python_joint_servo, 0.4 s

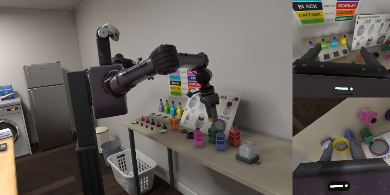R joints 124 57 -122 103 -77 9 141, 511 -310 201, 17 -2 -99, 13 99 0, 46. L joints 87 119 -52 143 -60 8 -53, 409 357 365, 79 -10 -61, -6 -99 9, 110. Torso joints 751. Base. Camera -37 -1143 509, 25 95 -18, 96 -27 -9
right.servo_j([2.168, 0.991, -2.122, 1.805, -1.347, 0.164, 2.467])
right.gripper.move(0.046)
left.servo_j([1.521, 2.073, -0.907, 2.503, -1.046, 0.144, -0.930])
left.gripper.move(0.110)
torso.move(0.751)
base.move(0.000, 0.000, 0.000)

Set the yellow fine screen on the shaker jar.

right.servo_j([2.027, 0.877, -2.160, 1.427, -1.249, 0.196, 2.335])
right.gripper.move(0.037)
